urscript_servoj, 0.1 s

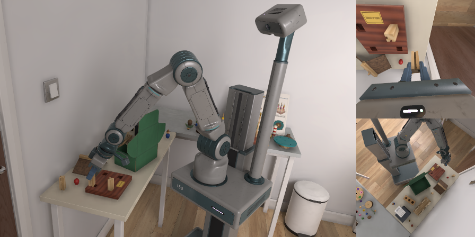R joints 4 26 -32 125 18 8 7, 460 -296 118, 26 -38 -89, 82 58 -1, 19. Torso joints 484. Base. Camera 953 547 758, -71 -60 -37, -67 74 9
servoj([0.0732, 0.4532, -0.5648, 2.1755, 0.3064, 0.1430, 0.1218])
rq_move(211)
set_torso([0.484])
set_base([0.000, 0.000, 0.0000])

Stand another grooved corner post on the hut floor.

servoj([0.4184, 0.3617, -0.2834, 2.1272, 0.4028, 0.2062, -0.3511])
rq_move(255)
set_base([0.000, 0.000, 0.0002])
